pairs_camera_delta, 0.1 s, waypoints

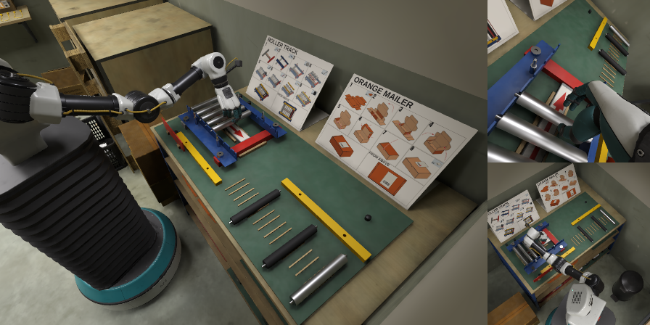R -49 -200 1083, -5 53 85, 57 71 -41, 34, tips 15 22 124, 23 71 126, 6 71 125, -10 40 65, -21 39 59. Base. Camera 757, -6 -68 -73

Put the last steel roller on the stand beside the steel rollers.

position x=+29 y=+38 z=-75 rotation rx=-0.1 ry=-0.1 rz=+0.1 grip=-1 thumb thumb_x=+0 thumb_y=+0 thumb_z=+0 index index_x=+1 index_y=+0 index_z=+0 middle middle_x=+1 middle_y=+0 middle_z=+0 ring ring_x=+0 ring_y=+0 ring_z=+1 little little_x=+0 little_y=+0 little_z=+0 | base forward=+0 left=+0 turn_left=+0.0
